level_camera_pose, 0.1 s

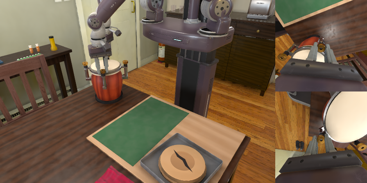R -182 384 1062, -1 100 0, -34 0 -94, 26. L -176 384 853, 1 100 0, -94 1 -34, 26. Base. Camera 597, -1 51 86, 100 3 0
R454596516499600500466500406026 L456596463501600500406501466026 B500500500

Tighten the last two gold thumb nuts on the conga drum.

R454596515499600499426499433000 L456596463501600501401501514000
